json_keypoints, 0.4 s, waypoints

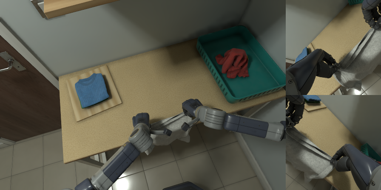R 546 -104 861, 0 0 -100, 98 18 0, 0, tips 10 54 118, 18 49 122, 2 61 127, -12 51 121, -27 52 110. L 545 105 861, 0 0 -100, -98 18 0, 0, tips 17 -43 122, 22 -57 126, 4 -55 125, -12 -51 122, -28 -53 110. Base. Camera 282 116 1687, 46 -4 -88, -25 -96 -9
{"right": {"points": [545.8, -103.6, 981.1, 536.1, -105.8, 861.1, 555.7, -102.3, 861.1], "thumb": [9.8, 53.7, 118.5], "index": [18.1, 48.9, 122.4], "middle": [1.7, 60.9, 127.3], "ring": [-12.4, 50.8, 121.4], "little": [-27.3, 52.4, 109.6]}, "left": {"points": [545.4, 104.9, 981.2, 535.5, 106.7, 861.2, 555.2, 103.2, 861.1], "thumb": [17.1, -43.2, 122.5], "index": [22.3, -57.0, 125.8], "middle": [3.8, -54.7, 124.6], "ring": [-12.3, -51.0, 121.6], "little": [-27.5, -52.6, 109.6]}, "base": [0.0, 0.0, 0.000]}

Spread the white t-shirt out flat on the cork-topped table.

{"right": {"points": [583.9, -104.1, 973.3, 574.5, -106.0, 853.3, 594.2, -102.5, 853.4], "thumb": [19.6, 72.2, 107.0], "index": [19.2, 37.6, 117.1], "middle": [4.3, 45.8, 119.9], "ring": [-12.3, 50.3, 121.2], "little": [-27.2, 52.4, 109.6]}, "left": {"points": [584.7, 104.9, 973.1, 575.2, 106.6, 853.0, 594.9, 103.0, 853.1], "thumb": [17.4, -56.9, 116.7], "index": [20.6, -45.0, 121.3], "middle": [4.1, -51.2, 122.9], "ring": [-12.0, -51.2, 121.6], "little": [-27.5, -53.0, 109.6]}, "base": [0.1, 0.0, 0.000]}
